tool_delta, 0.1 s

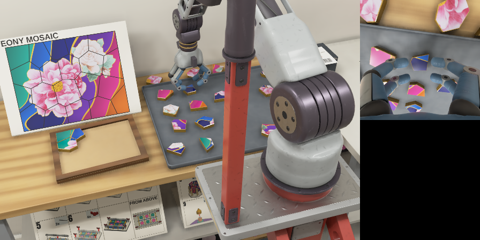R 0 870 1263, 0 100 0, 92 0 39, 41, tips 19 -28 130, 18 28 131, -18 29 131, -18 -28 130. Base. Camera 903, -2 63 78, 100 4 0

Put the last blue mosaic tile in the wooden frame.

R499501506500500500499i500499500m500499500r500500500
